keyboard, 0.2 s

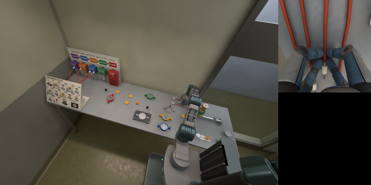R 600 1165 901, -4 100 2, -92 -3 -40, 17, tips 0 -17 157, 20 0 157, 0 19 158, -19 0 157. Base. Camera 1183, 5 75 67, 100 -6 0

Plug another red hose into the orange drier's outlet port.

> x17 thumb 0 3 0 index -3 0 0 middle 0 -3 0 ring 3 0 0
